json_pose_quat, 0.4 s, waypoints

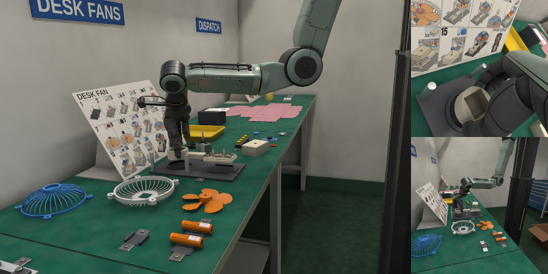R 555 97 865, -8 0 -100, 48 -87 -4, 60, tips 20 16 149, 31 95 150, 8 95 150, -14 51 67. Base. Camera 88 969 1156, 38 -89 -25, -93 -37 -6
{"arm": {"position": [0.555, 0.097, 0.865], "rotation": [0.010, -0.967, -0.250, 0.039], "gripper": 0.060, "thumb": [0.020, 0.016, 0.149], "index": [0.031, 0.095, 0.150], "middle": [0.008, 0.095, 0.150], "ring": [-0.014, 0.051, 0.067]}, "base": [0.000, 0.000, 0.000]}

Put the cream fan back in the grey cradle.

{"arm": {"position": [0.555, 0.097, 0.859], "rotation": [0.001, -0.966, -0.256, 0.030], "gripper": 0.046, "thumb": [0.021, 0.036, 0.146], "index": [0.030, 0.085, 0.149], "middle": [0.008, 0.084, 0.148]}}
